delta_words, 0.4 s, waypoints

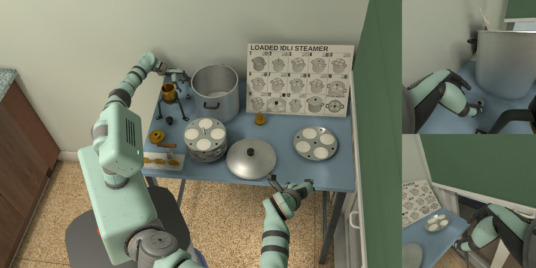R 168 1147 685, -9 70 71, 99 0 13, 29, tips 13 11 105, 13 68 106, 5 37 62. L -234 1357 1348, 36 71 -61, -86 0 -51, 26, tips 13 -13 105, 13 -66 105, 5 -37 62. Base. Camera 1412, -9 78 62, 99 12 0

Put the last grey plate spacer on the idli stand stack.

R right 0 close 1t500500500i500500500m500500500 L right 2 down 8 near 2 close 1t500500500i500500500m500500500 B500500500
